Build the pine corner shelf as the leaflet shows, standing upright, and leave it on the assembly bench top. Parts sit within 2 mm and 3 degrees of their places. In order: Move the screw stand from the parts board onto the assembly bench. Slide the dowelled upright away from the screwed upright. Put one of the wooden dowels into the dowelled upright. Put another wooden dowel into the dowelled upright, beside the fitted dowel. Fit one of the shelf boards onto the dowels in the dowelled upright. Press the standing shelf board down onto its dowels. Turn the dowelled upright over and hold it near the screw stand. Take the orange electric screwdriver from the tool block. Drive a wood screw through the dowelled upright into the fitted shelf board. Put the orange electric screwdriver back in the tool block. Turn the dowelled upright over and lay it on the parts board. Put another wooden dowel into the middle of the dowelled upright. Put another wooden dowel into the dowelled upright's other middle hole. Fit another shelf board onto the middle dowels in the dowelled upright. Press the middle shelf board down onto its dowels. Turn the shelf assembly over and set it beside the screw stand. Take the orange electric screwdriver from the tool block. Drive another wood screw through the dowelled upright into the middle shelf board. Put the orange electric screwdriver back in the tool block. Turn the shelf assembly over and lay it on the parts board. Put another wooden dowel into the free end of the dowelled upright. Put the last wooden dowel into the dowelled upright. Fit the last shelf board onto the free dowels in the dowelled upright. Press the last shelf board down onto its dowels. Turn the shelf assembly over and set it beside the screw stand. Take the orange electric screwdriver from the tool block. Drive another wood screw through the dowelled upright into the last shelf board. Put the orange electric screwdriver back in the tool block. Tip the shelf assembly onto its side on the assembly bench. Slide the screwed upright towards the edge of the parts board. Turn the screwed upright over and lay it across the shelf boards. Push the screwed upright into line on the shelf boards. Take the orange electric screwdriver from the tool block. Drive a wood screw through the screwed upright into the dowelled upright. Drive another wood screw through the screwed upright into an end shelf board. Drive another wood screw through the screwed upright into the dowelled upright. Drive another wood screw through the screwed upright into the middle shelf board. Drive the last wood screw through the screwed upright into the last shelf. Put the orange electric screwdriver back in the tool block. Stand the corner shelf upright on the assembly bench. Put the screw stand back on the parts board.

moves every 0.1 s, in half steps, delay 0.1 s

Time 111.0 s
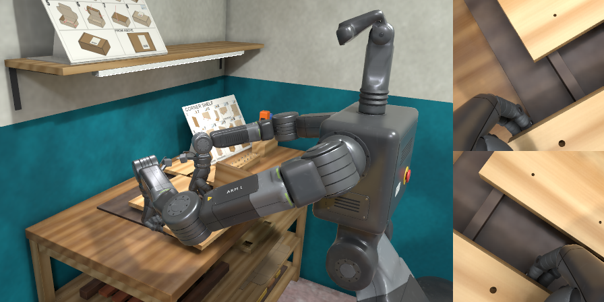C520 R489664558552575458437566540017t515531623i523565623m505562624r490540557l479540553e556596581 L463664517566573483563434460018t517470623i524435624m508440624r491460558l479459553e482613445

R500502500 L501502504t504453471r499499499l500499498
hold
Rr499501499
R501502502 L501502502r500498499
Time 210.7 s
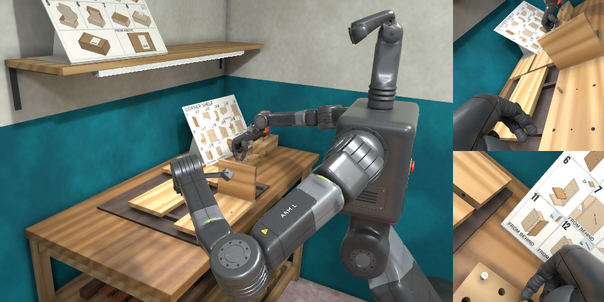C520 R521662673500600500413500550001t515535624i516559625m507543574r490540566l479539560e605596620 L480634504497597525509525404038t515479625i524426625m506427625r490460566l479461559e510612399

R501496497t500505500i501495500
Rt500502499i500497499
Rt501506497i501493497m500500499r500500498l500500499
Rt501511496i502489496m500500497r500500497l500500497
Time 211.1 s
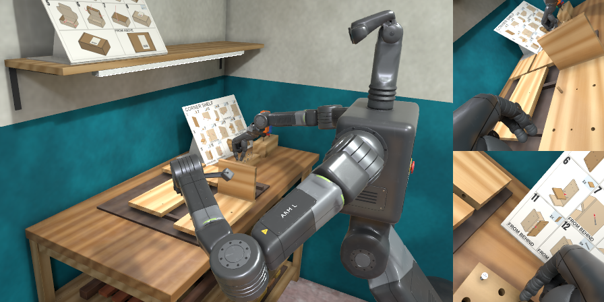C520 R521662673500600500413500550000t515537625i516556626m507543574r490540566l479539560e605596620 L480634504497597525509525404038t515479625i524426625m506427625r490460566l479461559e510612399

Rt501512496i502489496l501500497
Rm500500497r500500497
Rm500500497r500500497l501501498
Rt501507498i501493497m500500497l500500498
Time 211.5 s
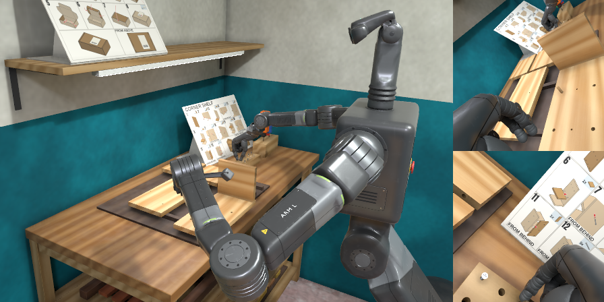C520 R521662673500600500413500550000t515538624i516556625m507543571r490540563l479539557e605596620 L480634504497597525509525404038t515479625i524426625m506427625r490460566l479461559e510612399

Rt501504499i500496499m500500497r500500497l500500498
Rm500500497l500500498
Rm500501498r500501498
Ri501495498l500501499
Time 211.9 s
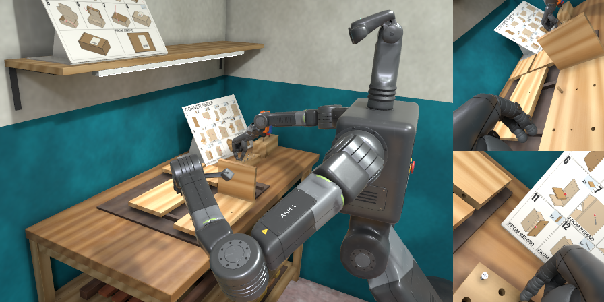C520 R521662673500600500413500550000t515538624i516556626m507544567r490540560l479540554e605596620 L480634504497597525509525404038t515479625i524426625m506427625r490460566l479461559e510612399

hold
hold
hold
hold
